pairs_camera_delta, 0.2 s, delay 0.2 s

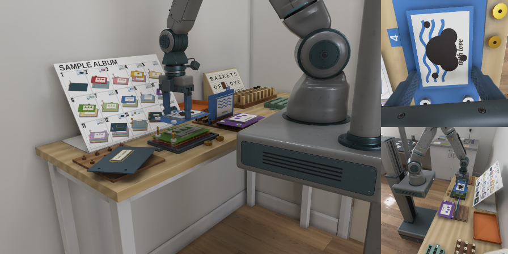R -42 -45 987, 4 96 28, 75 16 -64, 79. Base. Camera 338, -4 -96 -29

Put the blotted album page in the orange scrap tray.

position x=+24 y=-69 z=+30 rotation rx=+0.2 ry=-3.5 rz=-1.2 grip=-10 | base forward=+0 left=+0 turn_left=+0.0
